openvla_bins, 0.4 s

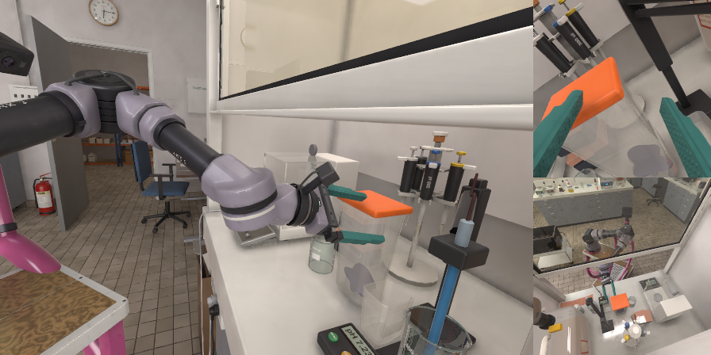R 192 75 455, 90 18 39, 10 79 -61, 80. Camera 404, 6 -97 -24

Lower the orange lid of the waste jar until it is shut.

90 129 126 84 117 119 255
